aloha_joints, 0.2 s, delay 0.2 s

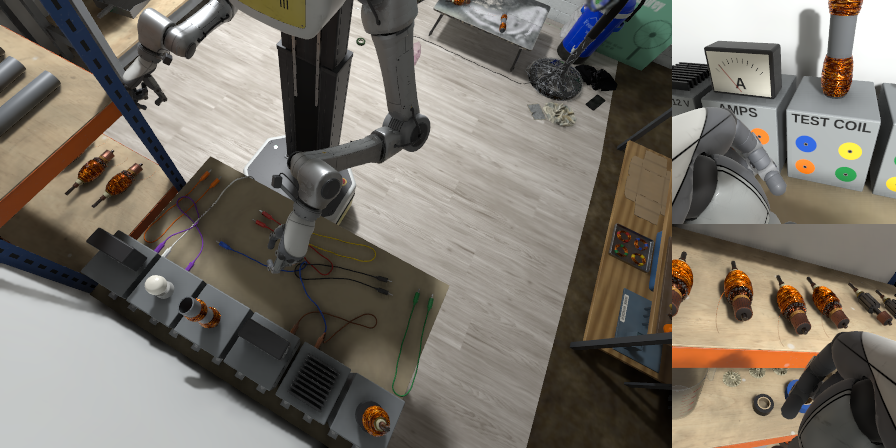R joints -34 11 -12 134 -12 -64 49, 327 -329 847, 12 17 -98, 82 -57 0, 13, tips 16 30 122, 18 72 124, 7 47 80, -11 44 71. L joints -2 28 -19 120 4 -62 75, 563 273 917, 31 -44 -84, -84 -54 -3, 13, tips 16 -30 122, 18 -72 124, 7 -47 80, -11 -43 71. Torso joints 841. Base. Camera 739 484 1720, -38 -13 -92, -49 87 8
[-0.031, 0.484, -0.330, 2.093, 0.063, -1.090, 1.311, 0.13, 0.016, -0.030, 0.122, 0.018, -0.072, 0.124, 0.007, -0.047, 0.080, -0.011, -0.043, 0.071, -0.596, 0.197, -0.205, 2.337, -0.216, -1.125, 0.852, 0.13, 0.016, 0.030, 0.122, 0.018, 0.072, 0.124, 0.007, 0.047, 0.080, -0.011, 0.044, 0.071, 0.841, 0.000, 0.000, 0.000]

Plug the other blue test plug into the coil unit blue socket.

[0.054, 0.588, -0.472, 2.084, 0.299, -1.005, 1.147, 0.13, 0.016, -0.029, 0.122, 0.017, -0.072, 0.124, 0.007, -0.047, 0.080, -0.011, -0.044, 0.071, -0.596, 0.198, -0.204, 2.339, -0.216, -1.127, 0.852, 0.13, 0.017, 0.029, 0.122, 0.018, 0.072, 0.124, 0.007, 0.047, 0.079, -0.011, 0.044, 0.070, 0.840, 0.000, 0.000, 0.000]
